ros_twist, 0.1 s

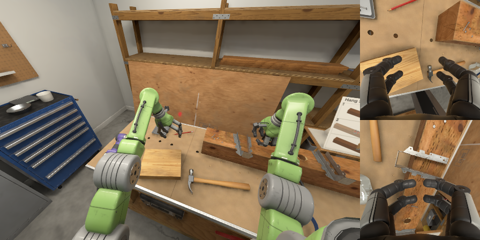R 533 -429 236, 26 -1 -97, 97 -1 26, 12, tips 18 -14 131, 18 14 131, -18 14 131, -18 -13 130. L 619 14 210, 4 -38 -93, -31 -89 34, 76, tips 18 46 146, 18 -46 146, -18 -47 146, -18 46 146. Base. Camera 123 0 702, 78 -4 -62, -5 -100 0

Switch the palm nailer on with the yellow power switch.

right_twist: {linear: {x: -0.007, y: -0.033, z: -0.010}, angular: {x: 0.03, y: -0.01, z: 0.00}}
right_gripper: {position: 0.012}
right_thumb: {thumb_x: 0.000, thumb_y: 0.000, thumb_z: 0.000}
right_index: {index_x: 0.000, index_y: 0.000, index_z: 0.000}
right_middle: {middle_x: 0.000, middle_y: 0.000, middle_z: 0.000}
right_ring: {ring_x: 0.000, ring_y: 0.000, ring_z: 0.000}
left_twist: {linear: {x: -0.007, y: -0.032, z: 0.003}, angular: {x: 0.03, y: -0.01, z: 0.00}}
left_gripper: {position: 0.076}
left_thumb: {thumb_x: 0.000, thumb_y: 0.000, thumb_z: 0.000}
left_index: {index_x: 0.000, index_y: 0.000, index_z: 0.000}
left_middle: {middle_x: 0.000, middle_y: 0.000, middle_z: 0.000}
left_ring: {ring_x: 0.000, ring_y: 0.000, ring_z: 0.000}
cmd_vel: {linear: {x: 0.040, y: 0.078}, angular: {z: 0.03}}
